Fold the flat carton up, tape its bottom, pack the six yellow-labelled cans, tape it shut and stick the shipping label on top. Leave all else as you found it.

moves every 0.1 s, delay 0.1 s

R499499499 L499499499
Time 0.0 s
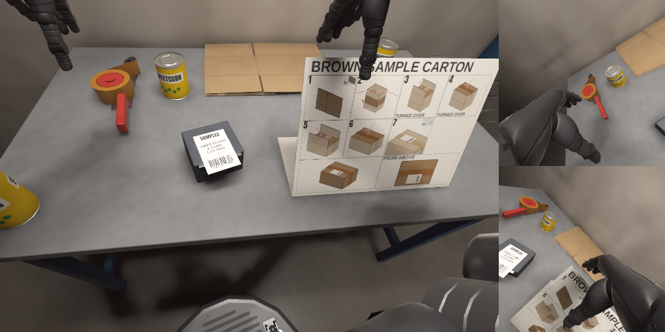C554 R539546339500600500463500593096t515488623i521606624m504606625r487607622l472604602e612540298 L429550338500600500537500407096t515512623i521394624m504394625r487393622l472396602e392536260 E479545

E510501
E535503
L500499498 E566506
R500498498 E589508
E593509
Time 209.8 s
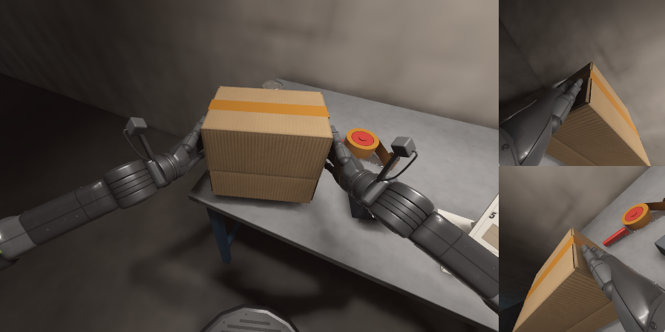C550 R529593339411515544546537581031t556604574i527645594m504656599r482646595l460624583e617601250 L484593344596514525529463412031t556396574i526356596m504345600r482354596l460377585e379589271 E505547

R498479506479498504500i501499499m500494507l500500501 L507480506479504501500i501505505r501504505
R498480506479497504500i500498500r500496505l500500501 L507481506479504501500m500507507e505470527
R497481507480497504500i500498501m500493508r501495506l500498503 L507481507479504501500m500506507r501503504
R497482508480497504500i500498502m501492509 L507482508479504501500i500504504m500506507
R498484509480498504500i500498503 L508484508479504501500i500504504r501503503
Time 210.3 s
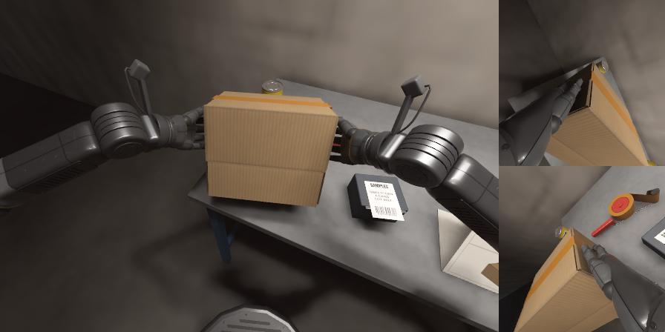C550 R530586343411525538545564562031t556604574i527644593m504656599r482647596l460623585e616590264 L484585349595525517530435430029t556396574i527358598m505346602r482355598l460377585e381576283 E505547

R498485510480498505500i500498504m501491509r501495506 L508486509479504500500m500505505
R498489510480498505500m501491510r501494506 L508489510479503500500i500503503m500506506r501503503
R497492511479498505500i499498504 L508492510479503500500
R497494511479498505500i499499503m501491509 L509494510479503500500i500502503
R497495512480498506500i499498503m501491509r501495505 L509496511479503500500m499506506
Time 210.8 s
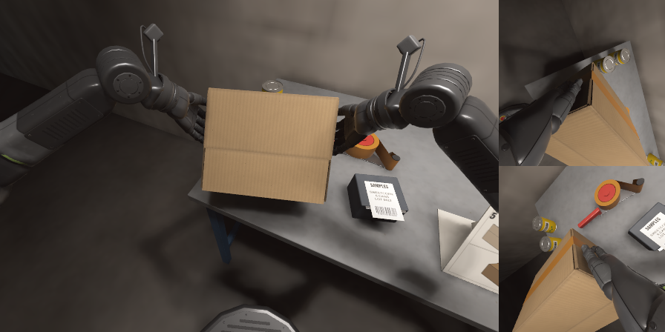C550 R531582349410534528542584535030t556604574i527643596m504654601r482645597l460623585e611582276 L485582354594533505532416456029t556396574i527357597m505346602r483355598l460377585e390570294 E505547

R497497512480498506500i499498503 L509498512479503500500i500503504
R497499513480499506500i499498503r501495505 L509499512479502499500r501503503
R497500513480499506500i499497503r501496505 L510500512479502499500
R497501513480499507500i499498503m501492509 L510501512479502499500i500503503
R497502513480499507500r501495506 L510502512479502500500r501503504
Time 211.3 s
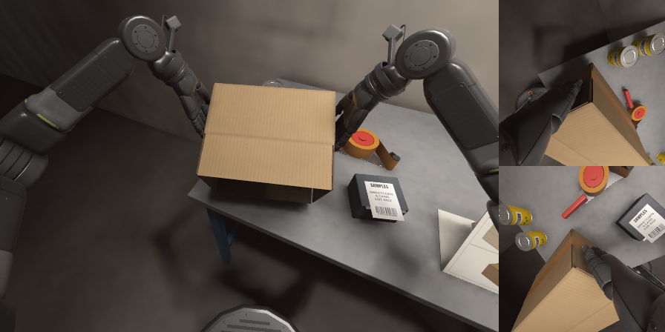C550 R533583355409537516538592504030t556604574i527643597m504654601r483645598l460623585e603577286 L487583361593537492536408487030t556396574i527356597m504346601r483355597l460377585e403566304 E505547

R498503514480500507500r501495505 L509503512479501499500m499507508
R498507514481500506500i499499502 L509507513480500499500i499504504r500503504
R497513513481501506500i499498503 L509513513480500499500m499508509
R496524510485501506500i498496504m500492508r500496504 L509524509484501499500r500504504
R496535505492501505500i499498502 L508535503491500498500
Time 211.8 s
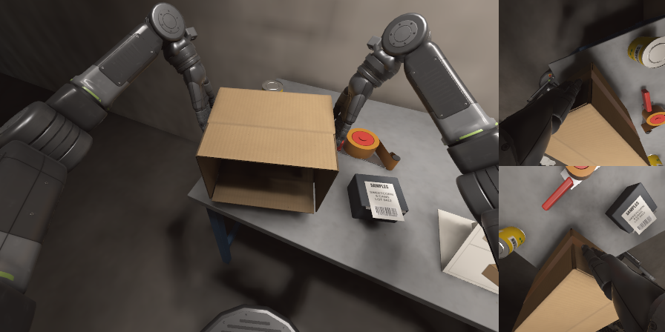C550 R534590361407537505534590473030t556604574i527643597m505654602r483644598l460623585e592573294 L488590367591536479540410517030t556396574i527356596m504346601r482355597l460377585e420563312 E505547

R495540501i499496504e497518496 L507540499
R494536498500500504500i499499501e500517494 L506536497499499496500i500504505m500508508
R493524498 L505524497
R494511499r500497504 L505511497
Ri500498501 L506501498m500509508r501503504
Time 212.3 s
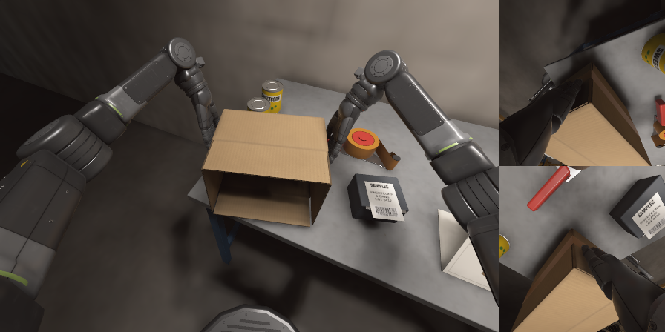C550 R534605361407536502534589471030t556604574i526644597m504654602r482644598l460623585e592579292 L488605367591536478540411519030t556396574i527357597m504346601r482355597l460377585e422570311 E505547

Rr500497504
Ri500498502r500497503 Lm499508508
Ri500497503r500496504 Li499503503m499509509r500503503
R495498499 L504498498r500502503
R498500499r500497504 L501501499m499509510
R504501498i500497503m500491508 L496501499500499496500
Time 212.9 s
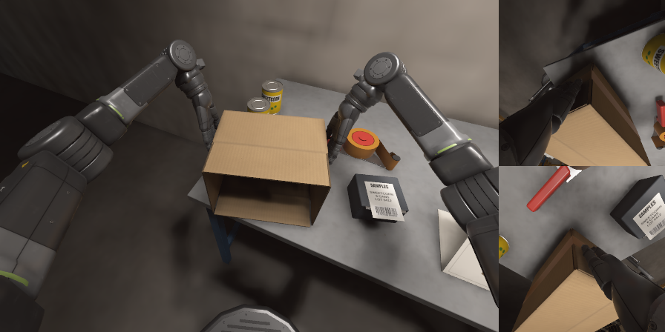C550 R534606361407536503534589471029t556604574i526643597m504653602r482644598l460623585e592579292 L488606368591536478540411519029t556396574i527357598m504347602r482355598l460377585e422570311 E505547

R510499496502501503500m500492508r501497502 L490499499501499496500
R511497493506501502500i501499502r501494505 L488497496505499496500i500501501m500506506r500499499e478502493
R507495488513501501500i501503498m500494505r500502497 L490496491512500496500i501498498m500505505r500498497
R502495484519501499500i500502498r499504496 L493495485518500496500i501497497r500497496
R500496482521500498500i500502498m500505495r499505495 L495495482521500496500m501494494
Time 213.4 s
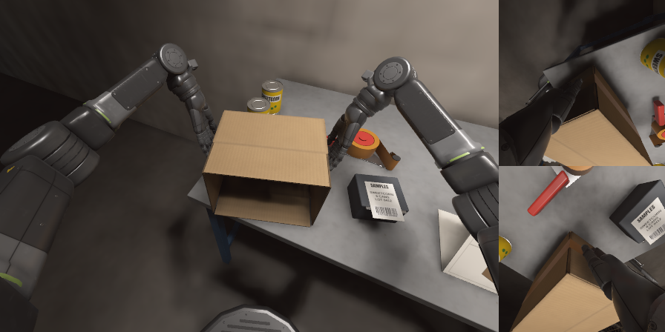C550 R538605358406534507533593481025t556604574i527642598m504645610r483641601l460623585e600583284 L484605366592535482537408510024t556396574i527359599m504355611r483357600l460377585e410573306 E505547

R498496482521500498500m500506495 L496496483521499496500m501492491
R498499483520500498500m500508493r500501499 L496498484520500496500m501494493r499498497
R498500484520500497500 L497500484520500497500m500496496
R499501484520500497500m500503497 L497500483520500497500m500498498
R498501483521500497500 L497502483520500497500
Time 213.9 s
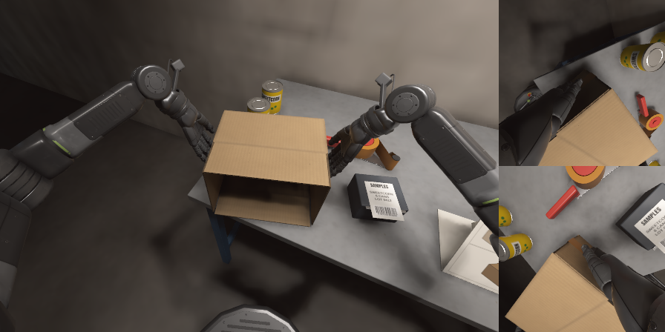C550 R537605351408534520537592514029t556604574i527643597m504653603r482645597l460623585e611589272 L483605359594534494532408477029t556396574i527357597m505347603r482358601l460377585e393577295 E505547

R498503483521500497500 L497503483520500497500i500500499
R498504483521500497500 L497504484521500497500
R498505484520500498500 L498505484521500497500
R498506485520500498500 L498506485520500497500
R498508486520500497500 L498507485520500496500
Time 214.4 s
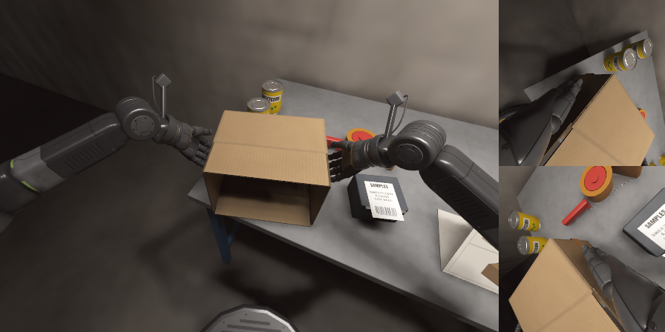C550 R536607344409529531541580545029t556604574i527643597m504653602r482645597l460623585e618593257 L482607352595530505528421446029t556396574i527357597m505347602r482358601l460377585e383581283 E505547

R498508486520500497500 L497508486520500496500
R498509486520500497500 L498509486520500497500
R498510487520500498500 L499510488520500497500
R499511488521500498500e499514471 L499511488521500497500
R499512490521500498500 L499512489521500496500
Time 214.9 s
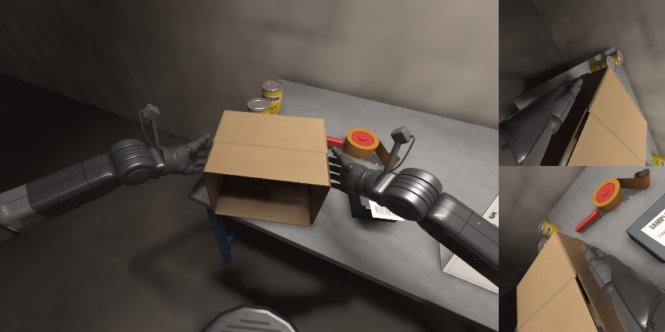C550 R536611338411521539544558569029t556604574i527643597m504653602r482645597l460623585e620599244 L481611346597521514524442422029t556396574i527357596m505347602r482358601l460377585e378588271 E505547

R498512490521500497500 L498512490521499497500
R498513491520501497500 L499513491520499497500
R499513492520501497500 L499514492520500497500
R500512494516501498500 L499512494516500497500
R500507496509500499500
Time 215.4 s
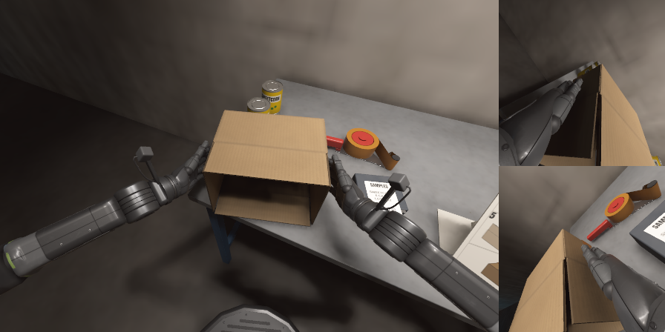C550 R535616335411512545546531583029t556604574i527643597m504653602r482645597l460623585e614609232 L480616342597512519522468408029t556396574i527357596m505347602r482358601l460377585e380600259 E505547

L500501500503499499500
L500500501
hold
hold
hold
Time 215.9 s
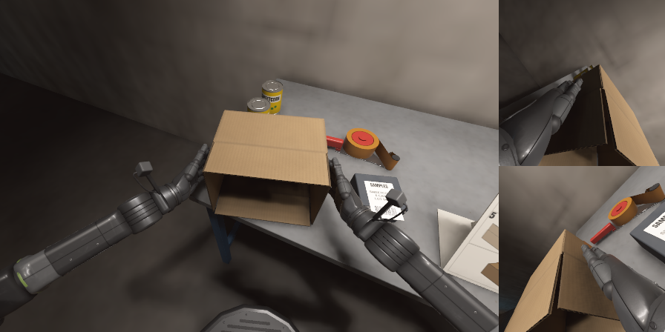C550 R535618334411509545546524585029t556604574i527643597m504653602r482645597l460623585e611612227 L480618341598509520522476405029t556396574i527357596m505347602r482358601l460377585e383605255 E505547

R500499501
hold
hold
R500500501
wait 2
R495499500 L504499499
R491499500500501500500 L508499499
R487499501 L511499498500501500500
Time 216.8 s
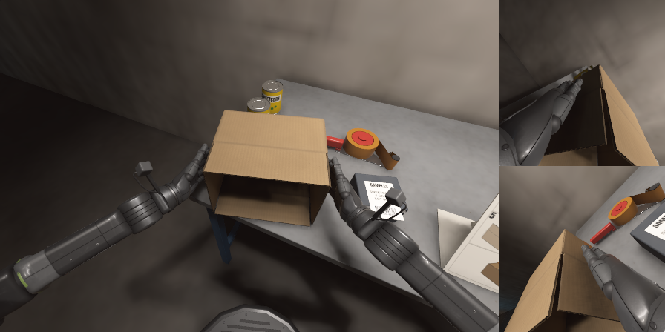C550 R535618334411509545546524585029t556604574i527643597m504653602r482645597l460623585e611613228 L480618341598509520522476406029t556396574i527357596m505347602r482358601l460377585e383606255 E505547

R487499501 L510498499
R489494501 L509494499
R491486500m500499501 L508486499r500498498e499494509
R493470501497500501500e509490518 L508471499497501500500i500499500r501499498e492481519
R495458502493499502500e518480529 L506458501493502500500e487469529
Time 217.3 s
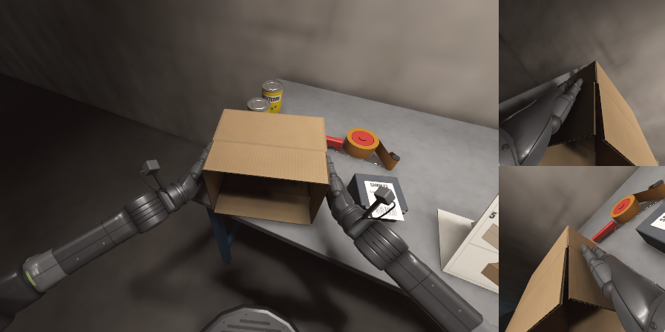C550 R530615335413510548549524584032t556604574i527646594m504656598r482647595l460623585e607615231 L484615341597510521523475406031t556396574i527356595m504345599r481354596l460377585e384605258 E505547

R498455504487498503500i500497504m501496505r501497503e523472539 L506455503487503501500m500503504r501500499
R499461506483498504500m501495506l501500501e520470541 L506461505482503502500i500503503m500504505r501501500
R499465507480498505500i500496504r501496504e516469543 L506465507480503502500i500503503r501501500
R499468507480498505500i500497503m500494506l501500500e510470542 L506467507479503502500i500503503m500505505r501501500
R499469507480498504500i500497503m500494507 L507468507479503502500i500503503m500505506r501501500
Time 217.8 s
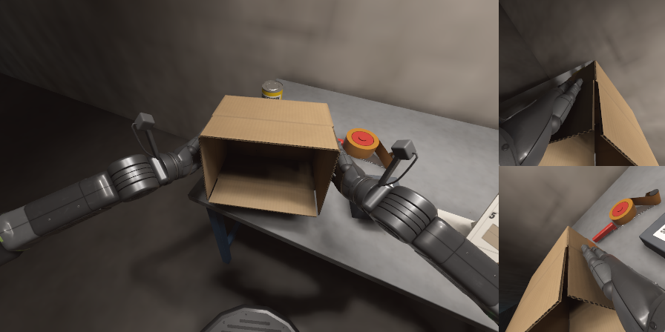C550 R530598337413517546549544575031t556604574i527645595m504656599r482646595l460623585e614605246 L485598344597517518524456414032t556396574i527355595m504344599r482354596l460377585e380589272 E505547

R499469508480498504500i500496504r500497504l500500499 L508468507479503502500i500503504m500505506r501501499
R499471509479497505500 L508471508480503502500m500505506r501500498
R499473510479497506500i500496505m501494507r500496505 L508474509479503502500r501499497
R499478511480498506500i500497504 L508479510479503502500m501506507r501500498
R499483512480498505500i500496505m501494507r501497504 L509483510479503501500m501507508r500502502
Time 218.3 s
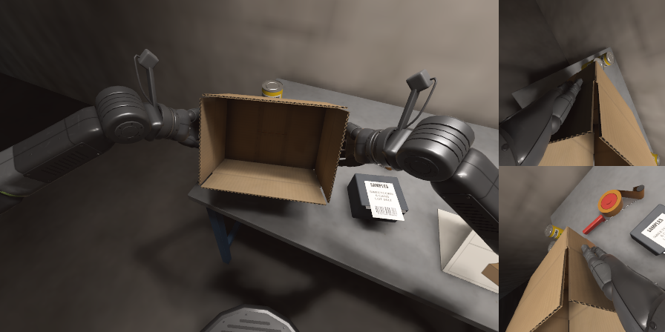C550 R532586341412527539546570554030t556604574i527643596m504654601r482645597l461623585e614593264 L486585348596527510527430434031t556396574i527355595m504345599r483353594l460377585e384577286 E505547

R499489512480498505500i500497504 L509489511479503501500r499501502
R499493512480498506500 L509493512479503501500i499504504r499500501
R499497512480499506500m500495505r500498502 L509497512479502501500m500508508r499501503
R499498513480499507500i500496504 L509499511479502501500i499504505m500508509r500502504
R499499514480499507500i500495504 L509500512479502501500i499505506m500509509r500503504
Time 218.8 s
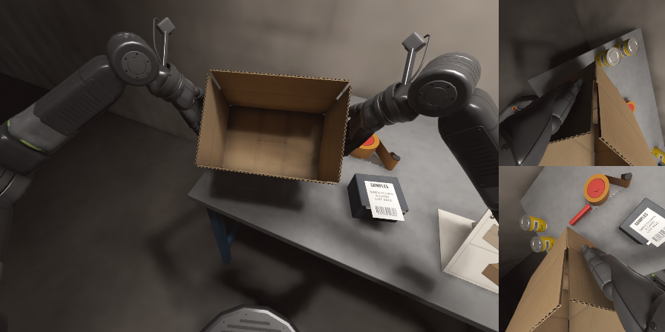C550 R534582347411535528542588523030t556604574i527644597m504654601r482645597l461623585e607585278 L488582355594535497532412465031t556396574i527356595m504345600r482353595l460377585e397570300 E505547

R499501514480499507500i500496504m500493507r500497503 L509500513479502501500m501509510r500503504
R499502515480499506500i500497503 L510502513479501500500i500504505r500502502
R499503515480499507500 L510503513479501500500i500504505m501509509r500502503
R499504514480500507500 L510505513479501500500i500504504r500502502
R498507513481500507500r501497504e484487516 L510507513479501501500
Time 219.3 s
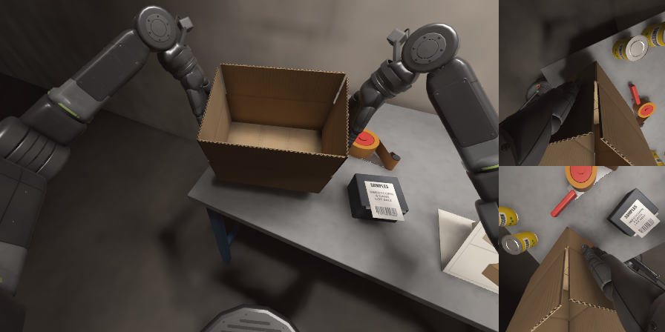C550 R536584354408537515536593491030t556604574i527643597m504654601r482645597l461623585e599579288 L490584362592537484537407497030t556396574i527356597m504346601r482354597l460377585e412565309 E505547

R498517512484500506500e489490511 L510518510482501500500m500509509r501506506
R497529510488501506500m500493508e491500506 L509529507486500499500m500509509r500501501
R496541505493501505500m500492508r500497503 L507542502
R495544502i499496505m500492509r500497503 L506545500497499497500r500500499
R494542500500501504500 L506542498r500500499
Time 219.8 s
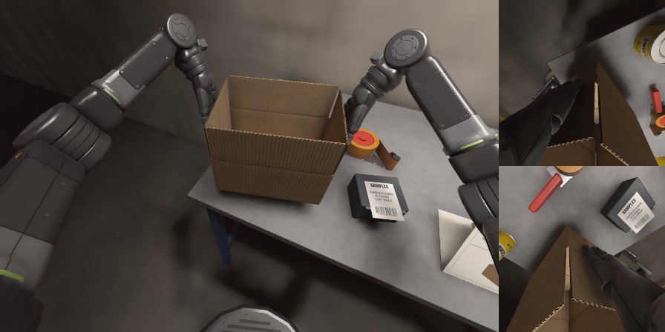C550 R537597358407536506533590470030t556604574i527644596m505654601r483646597l461623585e595580290 L491597366590536474541410517029t556396574i527358598m505348603r482356599l460377585e423568312 E505547

R494534499r500496504 L505534497i499502502r500500499
R497523499m499491509 L503523498m500508508r500500498
R500512498 L499513499r500500498
R506502497501501503500 L493503500r500500497
R511493495502501502500m500493507r500497503 L488494500501499496500r500499496
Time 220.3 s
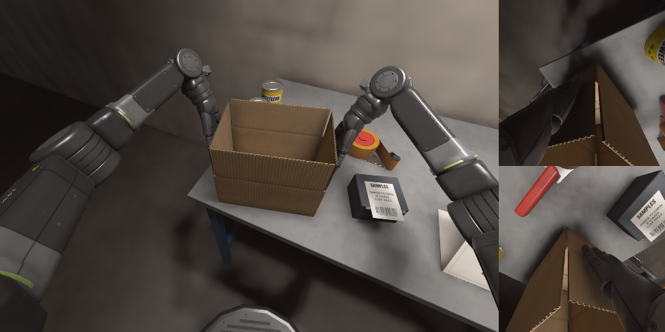C550 R538610358407535507532590470028t556604574i527642599m504651604r482643599l461623585e596585287 L490610366590535474540410517027t556396574i526359599m504349604r482357600l460377585e424573311 E505547

R510474492507501501500i499499500m500494506r500501500 L488474496506499496500i500499499e476493495
R506454489512501500500i500502497r500503497 L490454492511499496500i500497497m500502502r500499499
R503441486515500498500i501503496m500505495 L492440488515499497500m500495495r500499501
R502439486516500498500i501503497m500508492 L493439487516500497500m500492493
R501440486516500497500 L493440487516500497500m500493493
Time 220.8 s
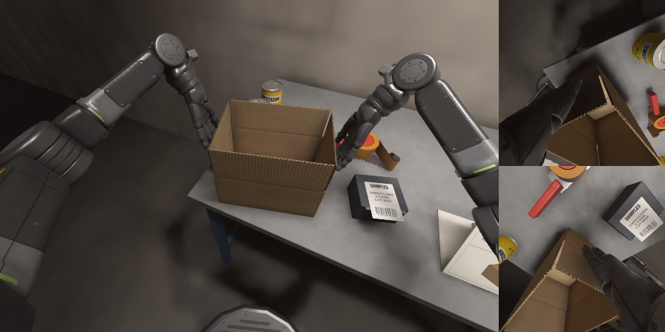C550 R541596354407534512532593482025t556604574i526642598m504646610r483644599l461623585e603582283 L486596364592534480536407506026t556396574i526357597m505354609r482355597l460377585e412570308 E505547

R501441486517500498500 L493441487516500496500
R501440485518500497500e515478495 L493441486518500496500m500498497
R501441484518499497500 L493441485519501496500m500497497e479480491
R501440483519499497500 L493440485519501496500
R502444483519499497500 L493443485518501496500m500497497
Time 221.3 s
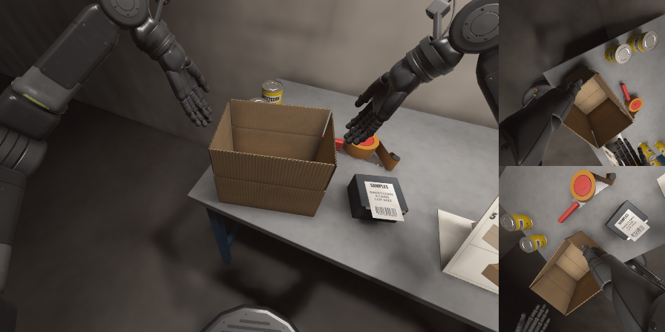C550 R542564348409534523538592512029t556604574i527643597m504653602r483644598l461623585e611570281 L483564358594534491531408475029t556396574i526357597m505347603r482355598l460377585e398559302 E505547

R501463488513500498500 L495463490512500497500m500499498
R500484495 L498484495
L500498500501500500500m500499498
Lm500499498
R500499499 Lm500498497
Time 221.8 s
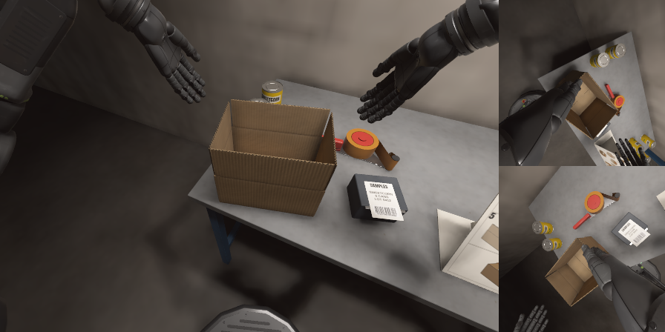C550 R543552345410533528540588526029t556604574i527643597m504653602r483644598l461623585e613567281 L481552355595532495528412463029t556396574i526357597m505348604r482355598l460377585e396557301 E505547

hold
hold
R500498497 L499499497
R500498497 L500499497
hold
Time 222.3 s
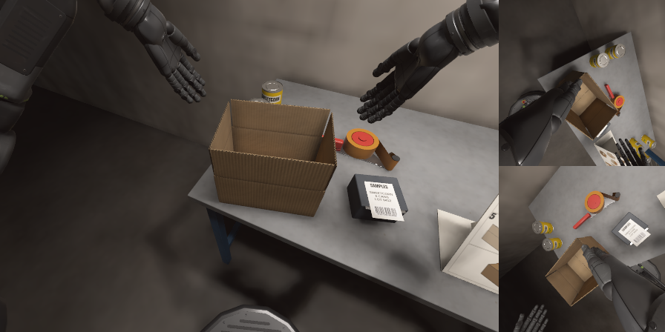C550 R543552344410532528539588526029t556604574i527643597m504653602r483644598l461623585e613567280 L481552355594532495528412462028t556396574i526357597m505349605r482355598l460377585e396557301 E505547

hold
hold
hold
Lt512510505i500505506m500499498r500502502
Lt523536522i499517516m501511509r501523516l501510509
Lt512565539i498527522m501526516r504575518l506543519
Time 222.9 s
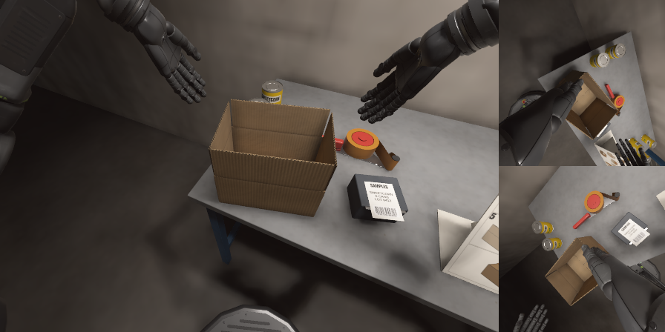C550 R543552344410532528539588526029t556604574i527643597m504653602r483644598l461623585e613567280 L481552355595532495528412462031t561401577i526359600m505350607r482357599l460378586e396557301 E505547

Lt476587545i498527519m502538516r507598483l515576500
Lt445583530m501530509r506576455l517570469
Lt447555512i499513506r504533452l507542461
Lt471528499m500507500l506511471
Lt489512497m500504500r501501491l504500492
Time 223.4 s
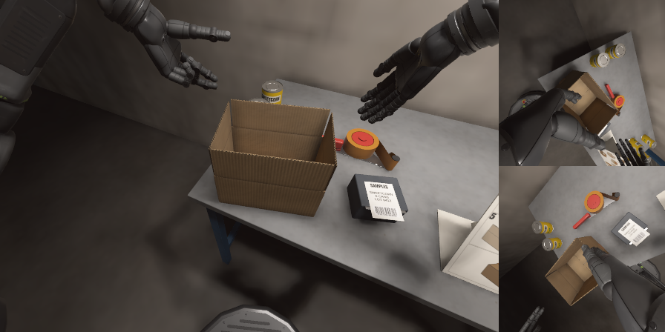C550 R543552344410532528539588526029t556604574i527643597m504653602r483644598l461623585e613567280 L481552355594532495528412462096t522507625i524393624m506391625r490460569l478462565e396557301 E505547

Lt493505498r500500497l502500495
Rt512490505i499495506m500498502r500498502 Ll501499497
Rt523465522i498483516m501486511r501475518l500490509
Rt513435540i498475521m502469520r504423516l507453520
Rt477413546i498469521m502466518r507402480l516423498
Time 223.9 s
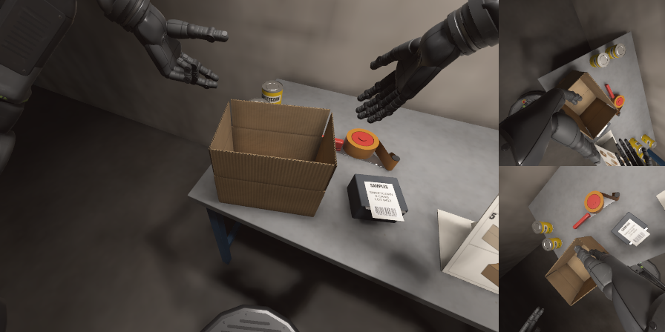C550 R543552344410532528539588526044t577575593i525629611m505639614r484615617l462609596e613567280 L481552355594532495528412462096t515512623i524394624m506394625r490460566l479461560e396557301 E505547

Rt445416531m501468512r506425451l516429468
Rt450444512i499486506r504470452l519464459
Rt470473500r501496478l508494476
Rt488488497m500497500r500501496l501500492
Rt492495498r500500498l499501496 B501499501
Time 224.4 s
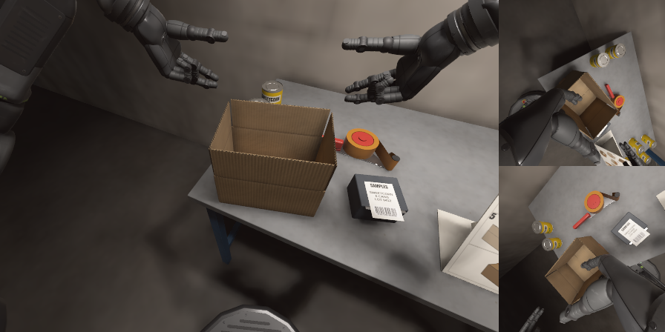C550 R543552344410532528539588526096t521491624i524602626m506607626r490540567l478538563e613567280 L481552355594532495528412462096t515512623i524394624m506394625r490460566l479461560e396557301 E505547

Rt494497499l500501497 B506494505
B515485512
Rl501500499 L502499501 B526474520
B535465527
B542459531
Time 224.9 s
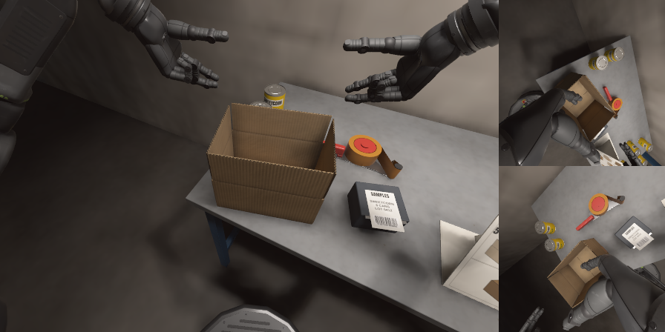C550 R543551344410533528540588526096t515487623i523601626m506606625r490540566l478539560e613567279 L482552355595532496528412462096t515512623i524394624m506394625r490460566l479461560e397557302 E505547

B546456534
B546456535
B543459534
B538464530
B531470524
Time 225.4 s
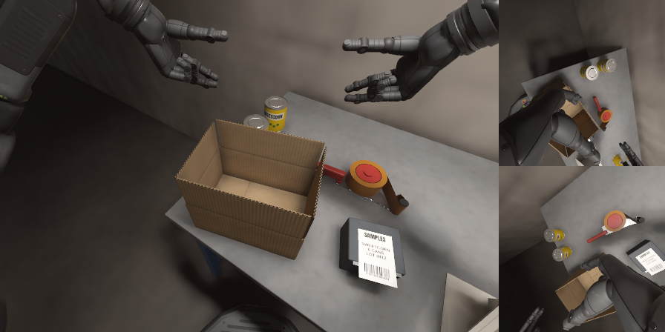C550 R542552344409532528539588525096t515488623i523601626m506606625r490540566l479539560e610567277 L481552355594533495529412463096t515512623i524394624m506394625r490460566l479461560e394557300 E505547

B521479516
B510490507
L496498496
hold
hold
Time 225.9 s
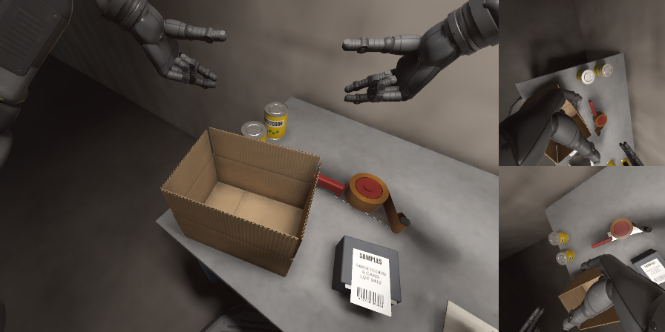C550 R542552343410532528539588526096t515488623i523601626m506606625r490540566l479539560e612567280 L480552354594532495528412462096t515512623i524394624m506394625r490460566l479461560e395557300 E505547

hold
hold
hold
hold
hold
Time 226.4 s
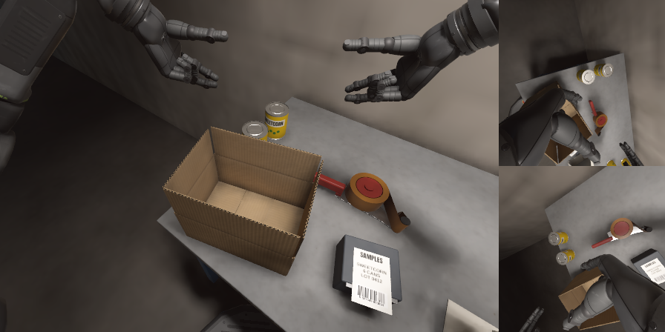C550 R542552344409532528539588525096t515488623i523601626m506606625r490540566l479539560e613567280 L481552355594532495528412463096t515512623i524394624m506394625r490460566l479461560e396557301 E505547

hold
hold
R523496487500497495500 L503505505505506503500
R546494474501493491500 L506512510510512507500
R562494466502491488500e535483457 L509516513513516509500
